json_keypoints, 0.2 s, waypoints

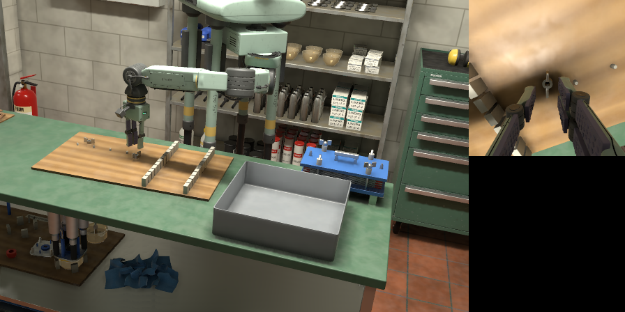R 245 -494 72, 1 0 -100, -91 -42 0, 30. Base. Camera 1988 -1041 870, -80 43 -42, 45 89 7
{"arm": {"points": [244.5, -493.7, 191.6, 267.7, -483.5, 71.7, 222.7, -504.2, 71.4]}, "base": [0.0, 0.0, 0.000]}

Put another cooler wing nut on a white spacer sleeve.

{"arm": {"points": [244.1, -493.9, 168.9, 267.1, -483.9, 49.0, 222.0, -504.2, 48.9]}, "base": [-0.1, -0.2, 0.000]}
